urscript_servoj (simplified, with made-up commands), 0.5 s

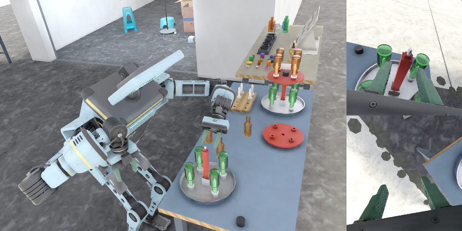R joints 146 69 -79 131 118 -108 82, 349 -297 224, 1 0 -100, 25 97 0, 60. L joints 112 42 -69 108 -73 47 -22, 530 19 202, 14 -87 -47, -99 -17 2, 45. Torso joints 309. Base. Camera 1033 -815 995, -53 65 -54, 81 57 -11
right: servoj([2.5494, 1.2080, -1.3768, 2.2892, 2.0607, -1.8838, 1.4314])
right: rq_move(115)
left: servoj([1.9568, 0.7327, -1.2016, 1.8814, -1.2684, 0.8121, -0.3844])
left: rq_move(150)
set_torso([0.309])
set_base([0.000, 0.000, 0.0000])

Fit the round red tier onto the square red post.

right: servoj([2.5424, 1.2103, -1.3811, 2.2927, 2.0539, -1.8787, 1.4297])
left: servoj([2.0732, 0.8843, -1.2229, 1.7877, -1.1532, 1.1560, -0.3274])
set_torso([0.311])
set_base([0.000, 0.000, 0.0002])
